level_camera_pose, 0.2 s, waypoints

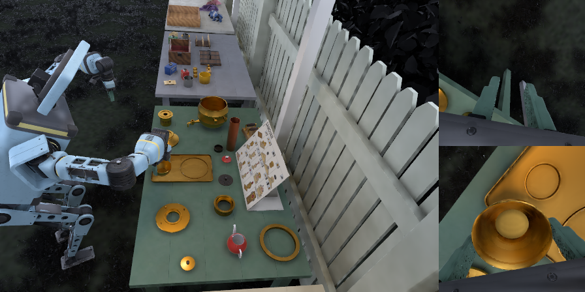R -200 1057 982, 0 100 -1, 48 1 88, 95. L -558 936 1407, 0 100 0, -52 0 85, 35. Base. Camera 1155, 6 67 74, 100 -9 0
R450764496500600499548501588095 L360734602500600500448500585035 B500500500

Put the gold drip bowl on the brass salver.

R449766510500600500548500588085
